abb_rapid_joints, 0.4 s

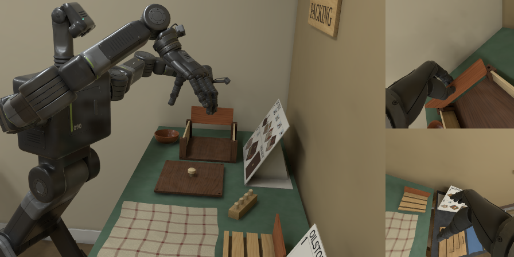R joints 115 27 -74 84 -103 99 -126, 520 -108 478, 0 0 -100, 100 0 0, 96, tips 15 -12 123, 21 106 124, 4 106 125, -13 107 122, -28 104 102. L joints 73 108 -89 66 63 -61 75, 130 874 172, 0 4 -100, 23 -97 -4, 3, tips 15 -36 124, 21 -54 127, 4 -53 126, -13 -50 122, -27 -49 109. Torso joints 338. Base. Camera 994 -1031 766, -43 84 -32, 89 46 3
T_ROB_R: MoveAbsJ [114.6,27.2,-73.8,83.7,-102.9,98.6,-126.3], vmax, fine, tool0;
T_ROB_R: g_MoveTo 96.0;
T_ROB_R: Set_thumb [14.9,-12.0,123.1];
T_ROB_R: Set_index [21.1,105.6,124.2];
T_ROB_R: Set_middle [3.9,106.3,125.3];
T_ROB_R: Set_ring [-12.5,106.7,121.6];
T_ROB_R: Set_little [-28.2,104.4,102.2];
T_ROB_L: MoveAbsJ [72.9,108.0,-88.8,66.2,63.0,-61.3,74.6], vmax, fine, tool0;
T_ROB_L: g_MoveTo 3.2;
T_ROB_L: Set_thumb [15.1,-35.7,124.3];
T_ROB_L: Set_index [20.8,-54.3,126.5];
T_ROB_L: Set_middle [4.3,-53.5,125.9];
T_ROB_L: Set_ring [-12.8,-49.9,121.9];
T_ROB_L: Set_little [-27.1,-49.2,109.1];
Set_torso [337.8];
Set_base [0.0,0.0,0.0];

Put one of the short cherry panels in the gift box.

T_ROB_L: MoveAbsJ [71.9,106.2,-95.2,65.5,63.4,-55.9,79.4], vmax, fine, tool0;
T_ROB_L: g_MoveTo 0.0;
T_ROB_L: Set_thumb [14.6,-52.9,118.2];
T_ROB_L: Set_index [19.9,-41.2,121.6];
T_ROB_L: Set_middle [4.4,-52.2,126.0];
T_ROB_L: Set_ring [-12.0,-46.9,120.6];
T_ROB_L: Set_little [-27.8,-49.8,109.0];
